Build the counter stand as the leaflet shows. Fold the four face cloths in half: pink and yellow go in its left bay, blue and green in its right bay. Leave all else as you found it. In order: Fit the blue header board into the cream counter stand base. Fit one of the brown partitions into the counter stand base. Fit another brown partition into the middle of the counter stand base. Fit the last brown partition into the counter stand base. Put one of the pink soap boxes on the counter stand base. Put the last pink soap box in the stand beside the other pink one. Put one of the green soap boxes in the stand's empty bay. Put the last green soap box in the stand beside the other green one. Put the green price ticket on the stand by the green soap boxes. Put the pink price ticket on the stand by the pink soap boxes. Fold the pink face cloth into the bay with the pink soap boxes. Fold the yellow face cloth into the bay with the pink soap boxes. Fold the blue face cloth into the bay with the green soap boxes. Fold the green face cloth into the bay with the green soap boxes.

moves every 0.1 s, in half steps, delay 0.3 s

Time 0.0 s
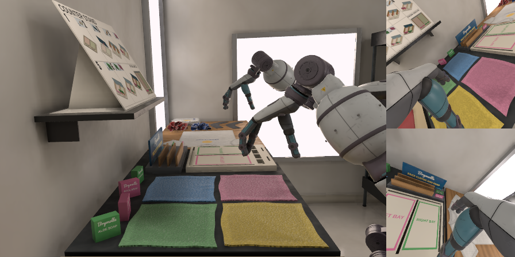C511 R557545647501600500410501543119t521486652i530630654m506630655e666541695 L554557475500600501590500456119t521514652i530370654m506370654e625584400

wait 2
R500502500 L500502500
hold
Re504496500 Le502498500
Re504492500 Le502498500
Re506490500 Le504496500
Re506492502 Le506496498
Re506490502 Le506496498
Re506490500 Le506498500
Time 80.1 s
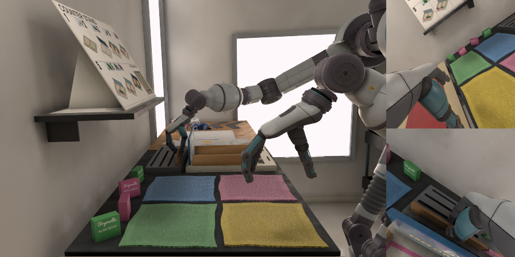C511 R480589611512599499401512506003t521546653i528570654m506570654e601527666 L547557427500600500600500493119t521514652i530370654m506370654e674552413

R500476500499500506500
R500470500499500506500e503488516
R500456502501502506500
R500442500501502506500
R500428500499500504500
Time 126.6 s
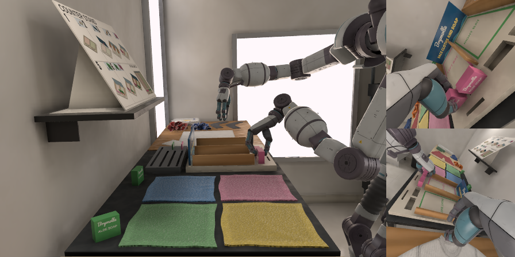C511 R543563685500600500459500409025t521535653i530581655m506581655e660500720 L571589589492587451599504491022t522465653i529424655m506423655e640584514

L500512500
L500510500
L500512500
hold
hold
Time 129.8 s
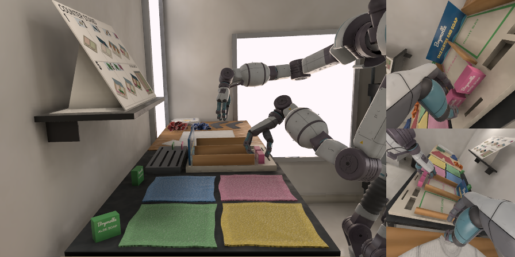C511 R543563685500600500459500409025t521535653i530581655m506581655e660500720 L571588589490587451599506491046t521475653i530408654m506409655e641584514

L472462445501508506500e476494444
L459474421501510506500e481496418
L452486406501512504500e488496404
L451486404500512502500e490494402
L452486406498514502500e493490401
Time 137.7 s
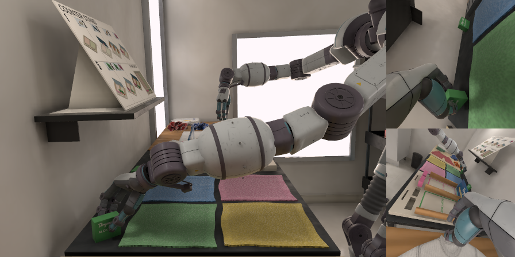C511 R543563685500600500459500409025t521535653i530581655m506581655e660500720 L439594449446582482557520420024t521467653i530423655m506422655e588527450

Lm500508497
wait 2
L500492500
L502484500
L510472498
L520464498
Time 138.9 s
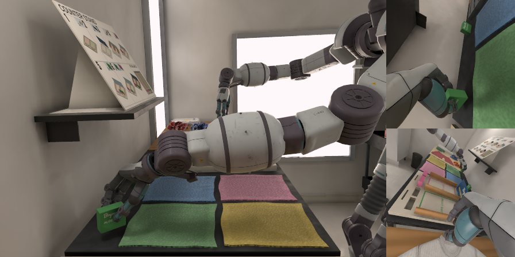C511 R543563685500600500459500409025t521535653i530581655m506581655e660500720 L447586448446582482557520420022t522465653i530423655m505423655e599527434

L583478544502490500500e568488435
L576486562500486498500e556504455
L571486573500482498500t500482495e546522478
L568490582500480498500e540542498
L567484584500480500500
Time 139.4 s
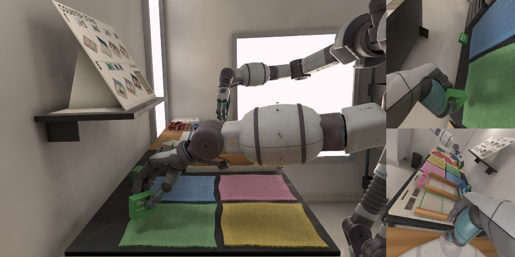C511 R543563685500600500459500409025t521535653i530581655m506581655e660500720 L468581457447582478562520424022t522465653i530423654m505423655e618526415

L567486584500478500500
L568486582500478498500
L567486584500478498500
L567486584498478498500
L569490586498478498500
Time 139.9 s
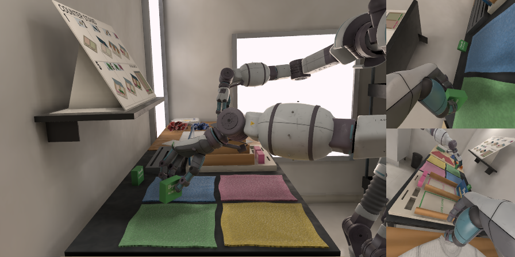C511 R543563685500600500459500409025t521535653i530581655m506581655e660500720 L486578477453583470575519436022t522465653i530423654m505423655e627538418

L569488586498478498500
L569488586498478498500
L569488586497478496500
L569490586497478496500
L567490586497478496500e485544573
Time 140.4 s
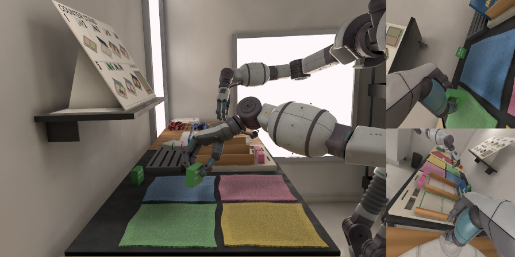C511 R543563685500600500459500409025t521535653i530581655m506581655e660500720 L503575498460583461585518451022t522465653i530423654m505423655e629552429

L567490586497478496500e482542577
L567488586497478496500e480540582
L570492588497478496500e482542590
L570490588497478496500e481538594
L568490588497480496500e481534596
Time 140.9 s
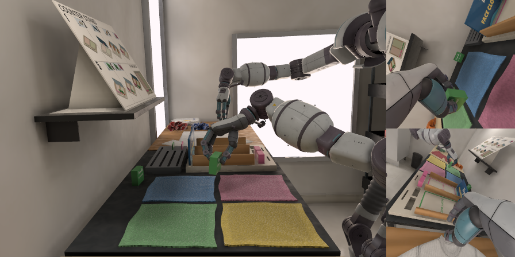C511 R543563685500600501459500409025t521535653i530581655m506581655e660500719 L521572518470583454593516468022t522465653i530423654m505423655e627563446

L566490588497482496500e481530596
L562494589497486496500e483524595
L555498588497488496500e487520593
L552500589497492496500t499482495m501508497e501526600
L549502588499494494500e519534608
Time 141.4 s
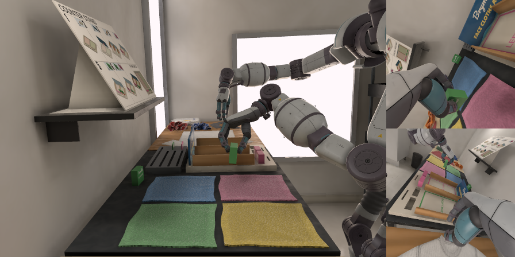C511 R543563685500600501460500409025t521535653i530581655m506581655e660500720 L538569539478583449597515483022t522465653i530423654m505423655e623571469

L549502588
L549500588500496498500
L549500586498496498500
L548502584e524514595
L546500584500496498500e547520607
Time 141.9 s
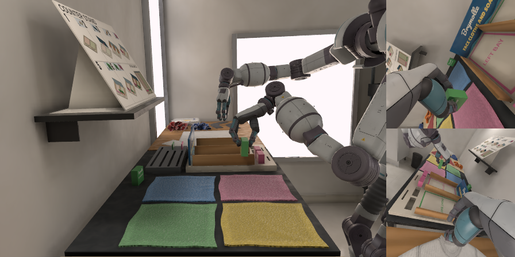C511 R543563685500600500459500409025t521535653i530581655m506581655e660500720 L551569561483584448598513488022t522465653i530423654m506423655e626577493

L549502586500496498500e560520612
L545500578500496498500e554512599
L539500567e546506582
L526500548500498498500e532502557
L516500529e520500537
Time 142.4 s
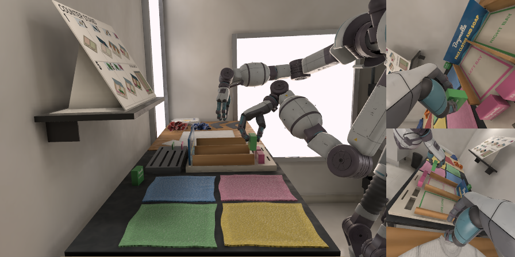C511 R543563686500600500459500409025t521535653i530581655m506581655e660500719 L564570583487584447599511492022t522465653i530423654m506423655e636581518

L507502513
L503502505
hold
hold
hold
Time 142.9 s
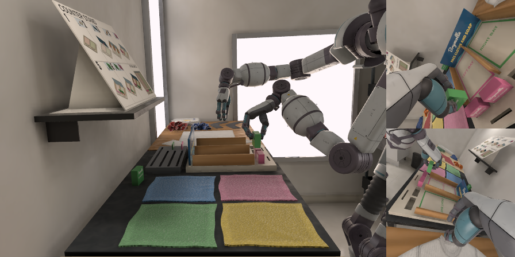C511 R543563685500600500460500409025t521535653i530581655m506581655e660500719 L567570589488583446599510493022t522465653i530423654m506423655e641582526

hold
R499500496 B500499500
R499500494 B500497500
R498500492 B499496500
R498500490 B499494500
R499500486 B499493500
R498500482 B499491500
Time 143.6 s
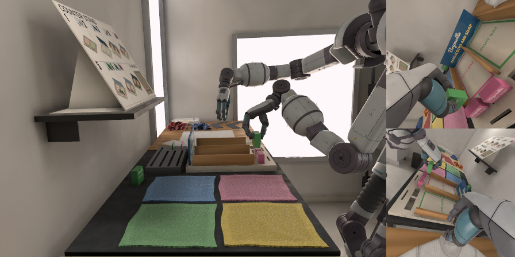C511 R543563685500600501459500409025t521535653i530581655m506581655e660501720 L567570590488584446599510493022t522465653i530423654m506423655e641582527

R496502480 B499490500
R495500477 B499489500
R495500477 B499488500
R495500475 B498487500
R494500473 B498485500
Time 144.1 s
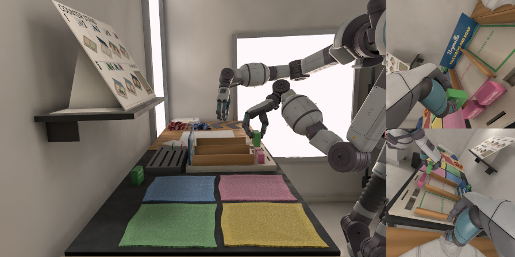C511 R543563685500600501459500409025t521535653i530581655m506581655e660502724 L568570594488584446599510493022t522465653i530423654m506423655e642582532

R494498471 B498484500
R493500469 B498484500
R493502467 B498484500
R493500465 B498483500
R494498462e487500497 B498482500
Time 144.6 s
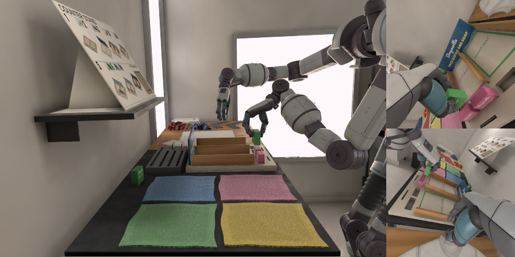C511 R543563685500600501459500409025t521535653i530581655m506581655e659503730 L569570602488583446599510493022t522465653i530423654m506423655e643582539

R495500464 B498482500
R495502466 B498482500
R493500465498500500500 B497482500
R492498463 B497482500
R494498462 Li499510497m500509496 B498483500
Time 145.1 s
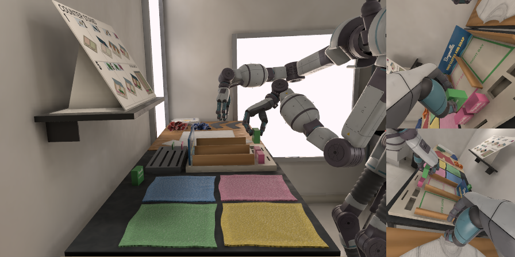C511 R543563685500600501459501409025t521535653i530581655m506581655e658504738 L571570610488583446599510493022t522465653i530423654m506423655e645582548

R495498466 B498483500
R493502467 B498483500
R493502469 B498484500
R494500471 B498485500
R494500473 B498486500
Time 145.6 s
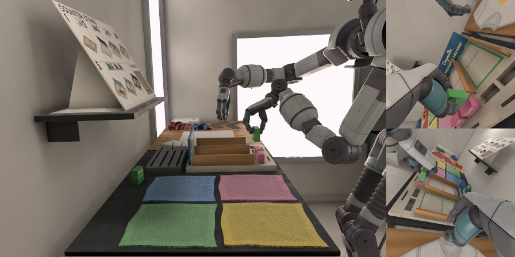C511 R543563685500600500460500409025t521535653i530581655m506581655e656507745 L573570619488584446599510493021t522465653i529423654m506423654e647582557

R496500472 B499487500
R497500474 B499488500
R495500478 B499489500
R496500480 B498490500
R497500484 B499492500
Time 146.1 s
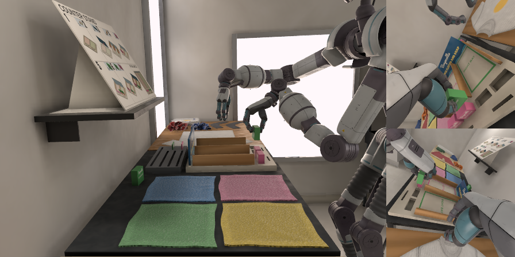C511 R543563685500600500460500409025t521535653i530581655m506581655e654509750 L574570626488583446599510493021t522465653i529423654m505423654e648582564

R499500486 B499494500
R498498490 B500495500
R498500490 B499496500
hold
hold
